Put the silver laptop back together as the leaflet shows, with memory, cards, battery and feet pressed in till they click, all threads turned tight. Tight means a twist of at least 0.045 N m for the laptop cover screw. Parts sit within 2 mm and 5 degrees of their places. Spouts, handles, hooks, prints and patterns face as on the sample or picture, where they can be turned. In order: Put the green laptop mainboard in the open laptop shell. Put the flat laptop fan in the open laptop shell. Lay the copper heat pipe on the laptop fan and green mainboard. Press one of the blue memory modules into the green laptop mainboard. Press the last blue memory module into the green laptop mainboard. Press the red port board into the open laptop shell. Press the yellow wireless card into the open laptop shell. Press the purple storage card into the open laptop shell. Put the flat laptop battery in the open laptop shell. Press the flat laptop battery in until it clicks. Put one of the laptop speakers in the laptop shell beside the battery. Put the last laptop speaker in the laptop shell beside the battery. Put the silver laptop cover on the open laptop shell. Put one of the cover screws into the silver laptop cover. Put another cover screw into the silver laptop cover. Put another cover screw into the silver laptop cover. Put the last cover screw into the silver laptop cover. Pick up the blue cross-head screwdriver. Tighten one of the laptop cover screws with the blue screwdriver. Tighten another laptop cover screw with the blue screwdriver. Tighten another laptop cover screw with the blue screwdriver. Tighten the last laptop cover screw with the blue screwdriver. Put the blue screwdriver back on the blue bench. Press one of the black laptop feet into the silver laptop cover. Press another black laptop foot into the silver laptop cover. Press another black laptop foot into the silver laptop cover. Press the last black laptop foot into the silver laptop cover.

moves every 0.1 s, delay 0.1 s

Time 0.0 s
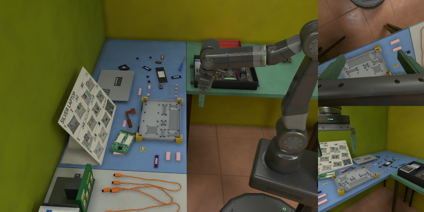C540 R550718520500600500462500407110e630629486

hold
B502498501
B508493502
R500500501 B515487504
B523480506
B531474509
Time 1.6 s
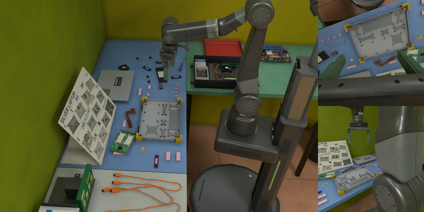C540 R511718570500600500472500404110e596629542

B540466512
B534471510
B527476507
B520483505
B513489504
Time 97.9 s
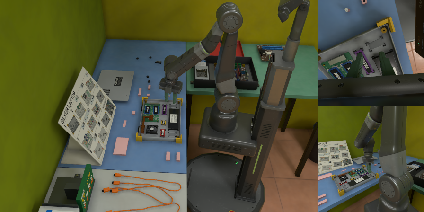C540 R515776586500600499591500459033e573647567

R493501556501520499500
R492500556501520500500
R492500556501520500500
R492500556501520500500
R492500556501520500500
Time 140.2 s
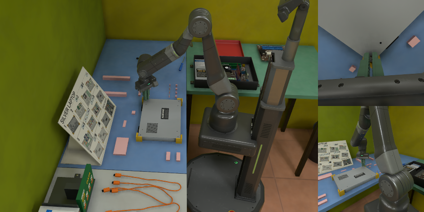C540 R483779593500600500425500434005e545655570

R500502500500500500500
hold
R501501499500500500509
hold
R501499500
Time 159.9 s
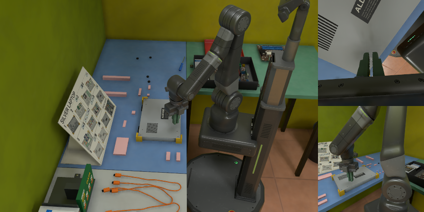C540 R521775538500600501583499556006e579647561

R503502462499490500500
R501507477499494500500
R501511490499497500500
R501508498
hold
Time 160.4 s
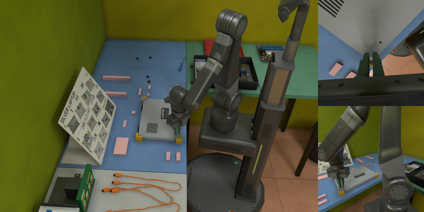C540 R523778524500600500575500566006e574648554

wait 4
R499500501
hold
hold
hold
R501502500
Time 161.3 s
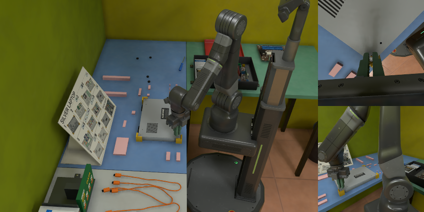C540 R522778524500600500575500566006e574648553

R501503500
R501503501
R500502501
hold
hold
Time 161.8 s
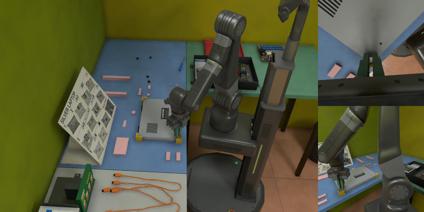C540 R523780524500600500575500566006e573648552

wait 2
R500501500500500499500
R500502500
R500502501
R501501501
R501501501
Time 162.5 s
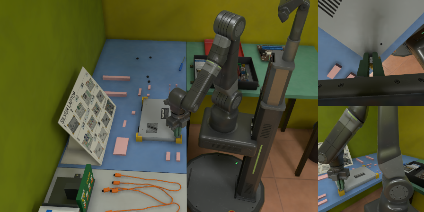C540 R523780524501600500575499566006e572648551

R500501500
hold
hold
R500501500500500501510
R500501500500500501503
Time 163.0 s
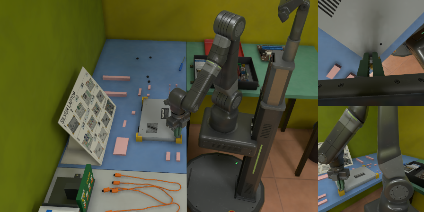C540 R523781524501600500575499566006e572649551

R500500500
R500497500
R500493500499500500512
R500491501
R500491501
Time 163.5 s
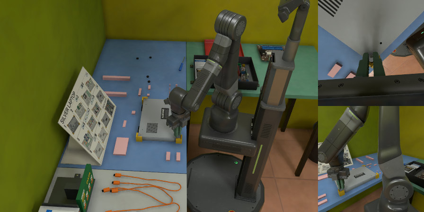C540 R523779524500600500575500566008e573648552

hold
hold
hold
R499504502500500500497
R498508503501500500496
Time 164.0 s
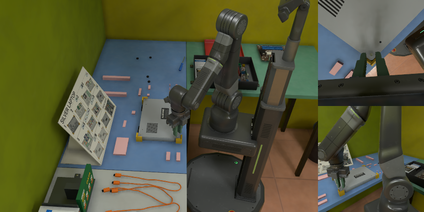C540 R523777524500600500575500566018e574648554

R499509502
R500507501500500500497
hold
hold
hold
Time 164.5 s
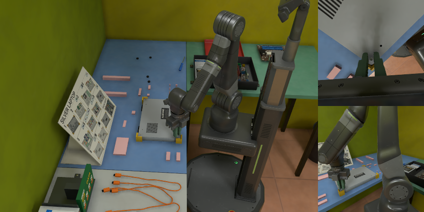C540 R522781525500600500575500566011e572649551

R500500500500500500497
hold
R500500500500500500497
hold
hold
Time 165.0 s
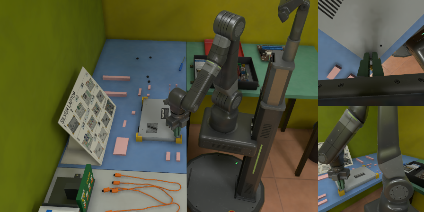C540 R522781525500600501575499566005e572649551

hold
hold
R501500499499500500509
hold
R502500498
R501501498500500500500
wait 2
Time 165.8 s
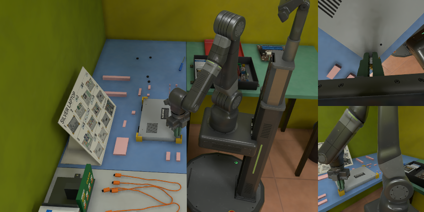C540 R523780524500600501575499566005e572649551

hold
R501502500
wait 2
R500500500
hold
R501500501500500500509
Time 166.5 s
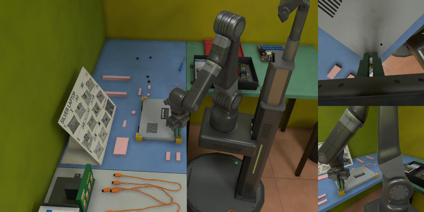C540 R522780524500600500575500566005e572649551

R500500500500500500497
hold
hold
R500500500500500500509
R500500500500500500497
hold
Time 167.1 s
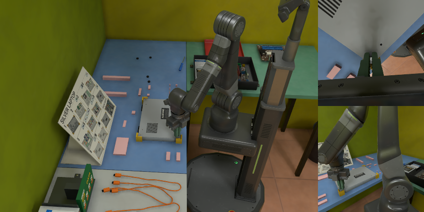C540 R523780524500600501575499566004e572649551

R500500501499500500505
hold
R500498500
R501496500
R501493500500500500509
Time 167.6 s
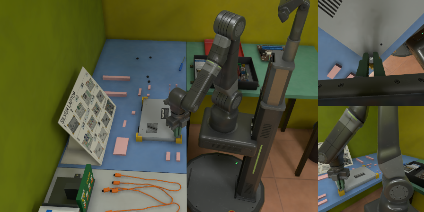C540 R522780524500600500575500566009e572648552

R501492500
R500494500
R500497501
hold
hold
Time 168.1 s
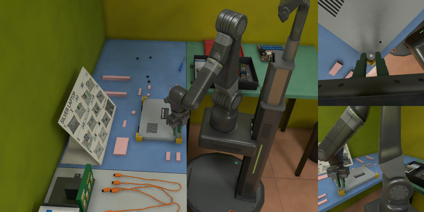C540 R523777524500600500575500566018e574648554

R500495505500502500500
R499491513500503500500
R498493529500507500500
R497498544500511500500
R496500552500513500500
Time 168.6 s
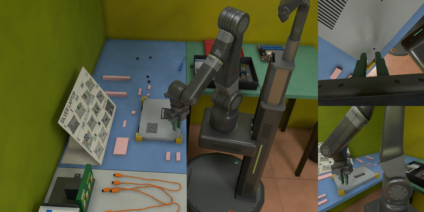C540 R522775533501600500580499560018e577647558

R496500554500513500500
R496500555501513500500
R495500555501513501500
R495500555501514501500
R496500555501514500500
